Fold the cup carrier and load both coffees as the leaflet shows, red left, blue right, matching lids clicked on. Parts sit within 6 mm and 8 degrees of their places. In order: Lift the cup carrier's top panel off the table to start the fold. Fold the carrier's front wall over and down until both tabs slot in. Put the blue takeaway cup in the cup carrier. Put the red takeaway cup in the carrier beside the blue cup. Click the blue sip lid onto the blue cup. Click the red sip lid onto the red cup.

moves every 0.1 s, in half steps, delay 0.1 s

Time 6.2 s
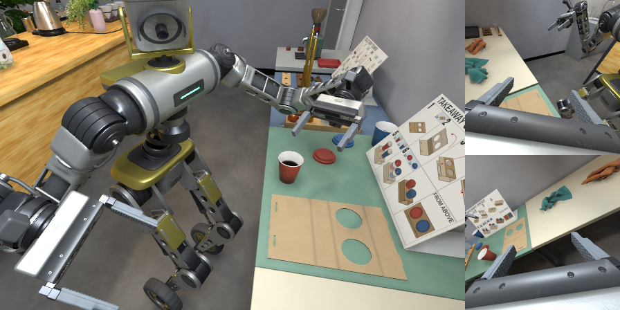C538 R466589298587548488473525407110e387620334 L550587375439540432430513570110e552605463

R504502503500498500500 L502502498503496496460
R508504503500496500460 L509506497504492490460
R515510508498492500460 L515508496507484483460
R522514512496486499469 L523510496508476475486
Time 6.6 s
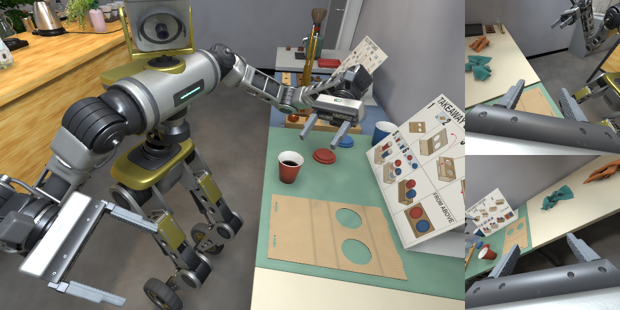C538 R467589299587548490475525406078e387621333 L552588375444545430427515567057e552604464

R530520517496482499500 L535510497508466463500
R537524520496478499500 L545508497503460454500
R543528523496474499500 L553502496496456447500
R547530524494472499500 L559494495489456442500
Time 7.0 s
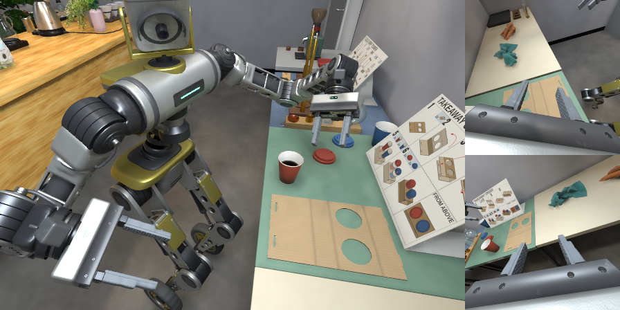C538 R474594303588548501489522403062e389622333 L560590374479559422419535548056e553601470

R549532526494472499500 L559484495480460438500
R548532528494470499500 L556478495474468433500
R548532528494470499500 L549474498473476429500
R549532526494470499500 L542472503473482427500
